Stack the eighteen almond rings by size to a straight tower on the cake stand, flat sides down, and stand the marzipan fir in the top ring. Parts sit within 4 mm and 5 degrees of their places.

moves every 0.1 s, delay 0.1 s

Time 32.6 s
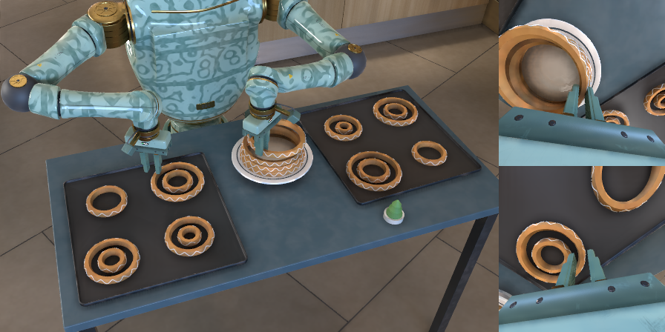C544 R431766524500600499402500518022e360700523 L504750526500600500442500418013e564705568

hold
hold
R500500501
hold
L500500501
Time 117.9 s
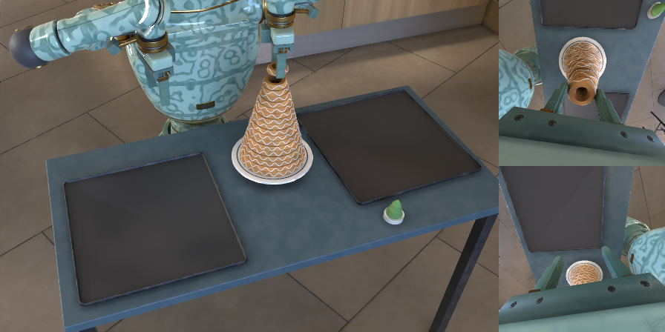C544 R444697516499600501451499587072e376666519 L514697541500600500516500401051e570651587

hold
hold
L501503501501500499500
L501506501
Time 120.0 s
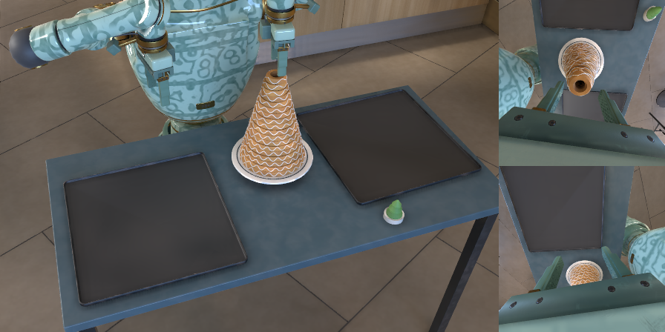C544 R444697516499600501451499587072e376666519 L516692539501600500518500402065e568646589

L537509481494485504492
L537516481493483504500
L535519482493483504492
L534522482494483504500
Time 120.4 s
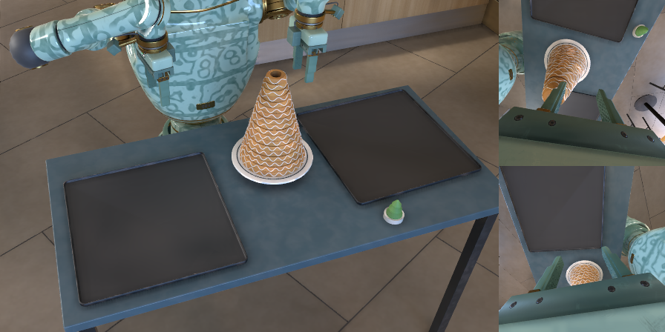C544 R444697516499600501451499587072e376666519 L532695532496600492539495408057e576651595

L533523483494483504495
L533524483493483504500
L532525483493483504500
L532526483493483504500
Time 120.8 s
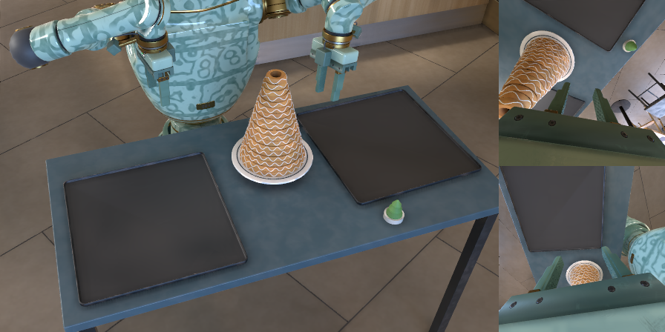C544 R444697516499600501451499587072e376666519 L546705524493598482561490421044e583661599

L531527483493483504500
L530528484493483504500
L530528484493483504500
L530529484493483504500
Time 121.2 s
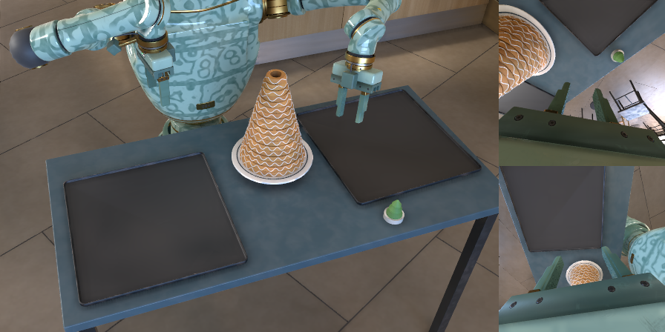C544 R444697516499600501451499587072e376666519 L560717517493595471580488441044e587670602

L529529485493484504500e505515505
L528530485493483504500
L528531485492483504500
L527532486492483504500
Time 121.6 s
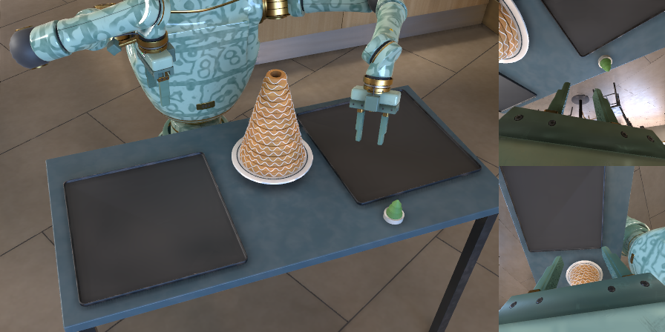C544 R444697516499600501451499587072e376666519 L573730510496592461592489464044e589677603

L526533486493483505500
L524533487493483505500
L522532488493483504500
L517527491493483504500
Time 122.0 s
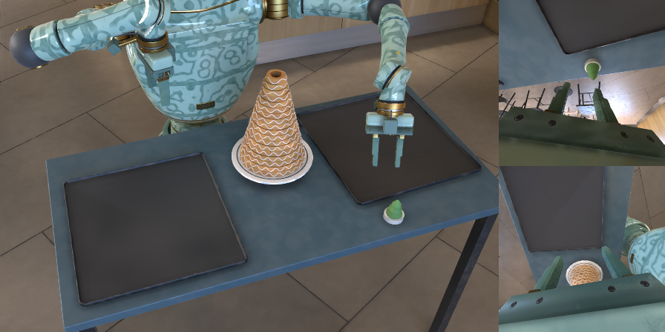C544 R444697516499600501451499587072e376666519 L585745504500587451599493489044e590685603

L512520494493483504500
L507513496494487503500
L503507498496492502500
L500502499498496501500e499497498
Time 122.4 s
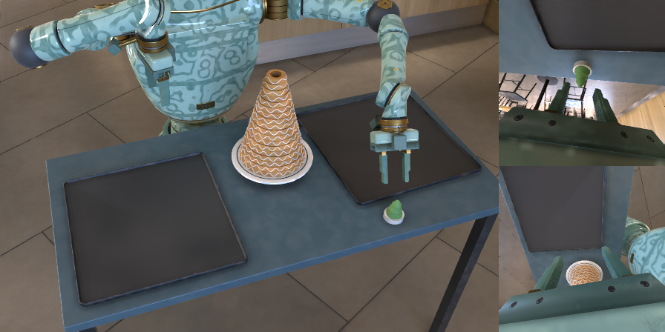C544 R444697516499600501451499587072e376666519 L591755501508583445599499512044e590690602

hold
L499499500
hold
L500501499
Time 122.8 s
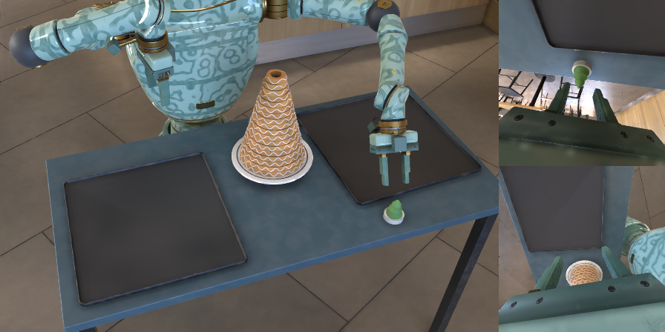C544 R444697516499600501451499587072e376666519 L591755501509582444599500516044e590689602

L500507493
L499516487
L500522484
L501523483500500499500
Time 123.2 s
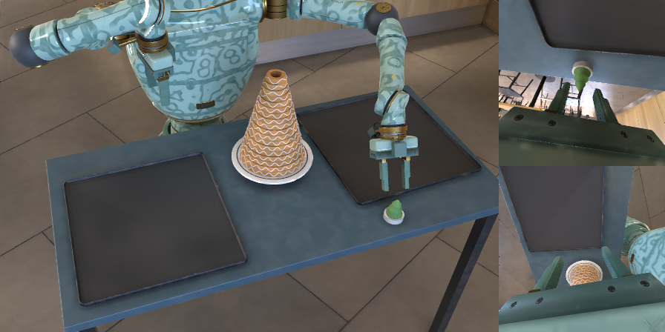C544 R444697516499600501451499587072e376666519 L591759498509582444599500515044e588691598

L502519486
L501515489
L501509494
L501504497
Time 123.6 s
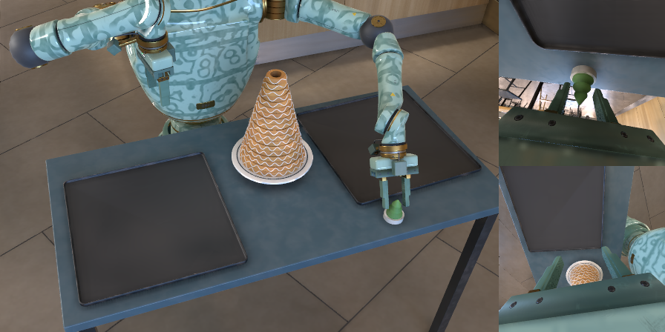C544 R444697516499600501451499587072e376666519 L591768492509582444599499515044e584697591

hold
hold
L500499500500500500497
hold
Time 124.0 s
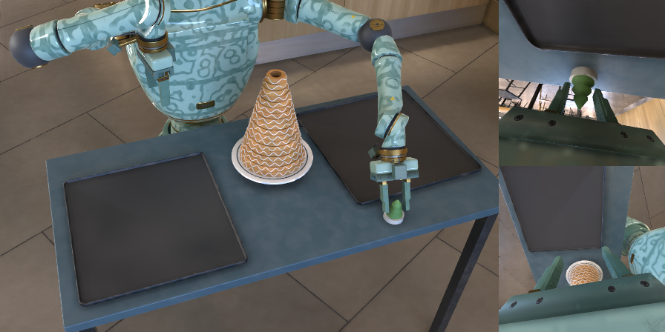C544 R444697516499600501451499587072e376666519 L592769491509582444599499515044e584697590

L499500501500500500497
hold
L500499501500500500497
hold
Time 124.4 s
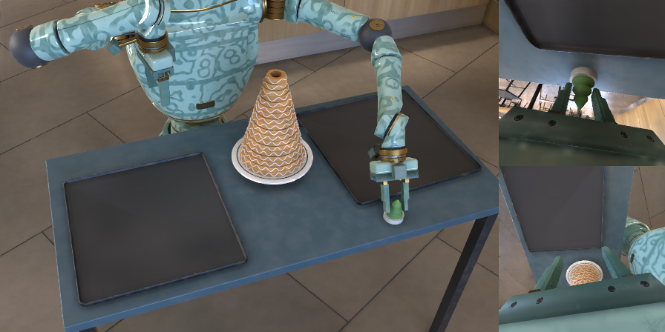C544 R444697516499600501451499587072e376666519 L592770491509582444599499515037e584697590

L500499500500500500497
hold
hold
hold
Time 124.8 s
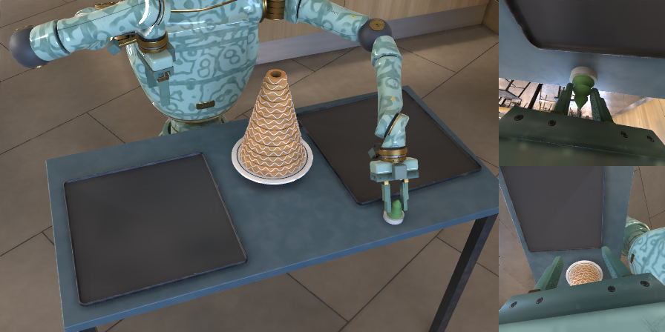C544 R444697516499600501451499587072e376666519 L592769491509582444599499515032e584697590

L500498500
L500493501
L499486501
L499476501500502500500
L498467501500505500500
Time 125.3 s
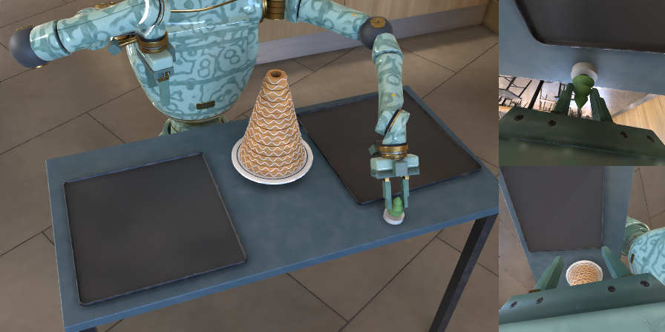C544 R444697516499600501451499587072e376666519 L592766491509582444599499515032e584696590

L493458504500508500500
L488451507500510500500e507477512
L482449510500511500500
L479450512500511500500
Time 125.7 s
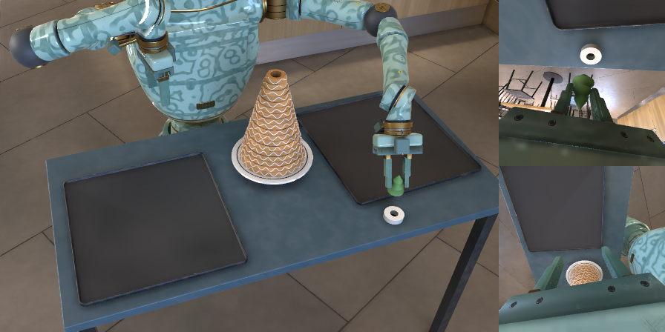C544 R444697516499600501451499587072e376666519 L588747493502582443600499503032e587689595

L476453514501511501500
L474454516501511501500
L471456518500511500500
L469457519500511500500
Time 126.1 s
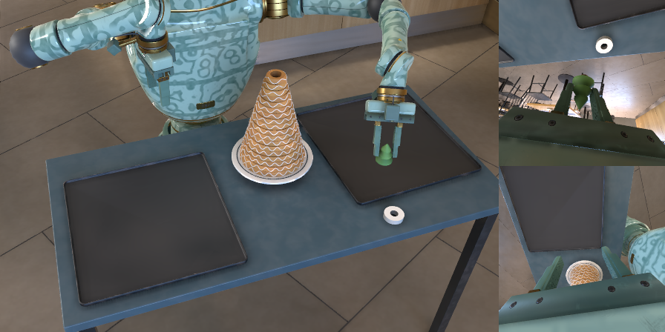C544 R444697516499600501451499587072e376666519 L578727499493582443599499487032e589681602

L468460520501511500500
L466461521501511501500e500483509
L464464522500511501500e500484509
L463466523500511500500e499486509
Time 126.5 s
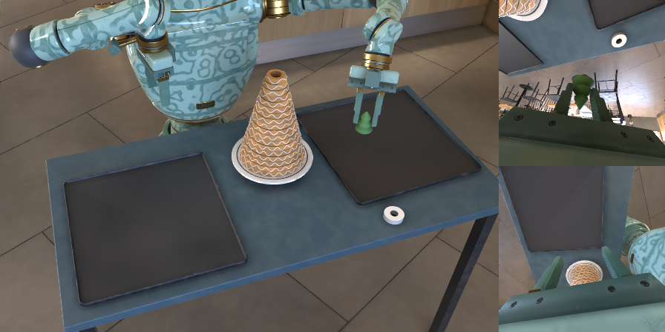C544 R444697516499600501451499587072e376666519 L564709507484582445596499472032e590675607

L461468524501511500500
L460470525501511501500
L458473527501511501500
L456476528500511500500
